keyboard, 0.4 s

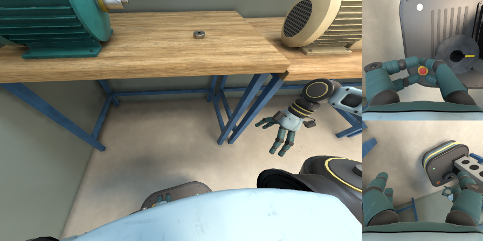R 357 450 227, -27 93 -23, -12 -27 -96, 112, tips 19 -73 127, 19 73 127, -19 73 127, -19 -73 127. L -54 675 -16, 22 96 16, 19 11 -97, 0, tips 1 0 132, 19 -13 105, -19 -13 105, -19 13 105. Base. Head -14 55. Camera 1061, 0 82 57, 100 0 0

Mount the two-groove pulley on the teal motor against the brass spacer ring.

L> d10 r15 s65 k9 q2 j5
